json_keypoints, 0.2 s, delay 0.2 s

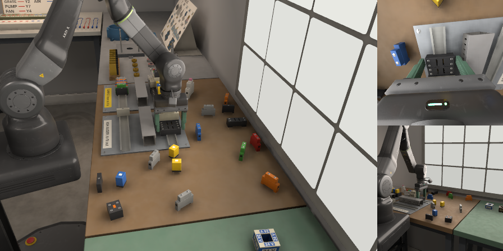R 495 -67 889, 0 0 -100, -97 23 0, 79. Base. Camera 135 -936 1494, 37 76 -54, 90 -43 3
{"arm": {"points": [495.0, -67.0, 1008.6, 542.8, -78.3, 888.4, 446.5, -55.1, 888.8]}, "base": [0.0, 0.0, 0.000]}

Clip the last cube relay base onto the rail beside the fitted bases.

{"arm": {"points": [520.9, -69.8, 1058.8, 571.4, -82.4, 939.8, 475.4, -58.4, 937.7]}, "base": [-0.1, 0.0, 0.000]}
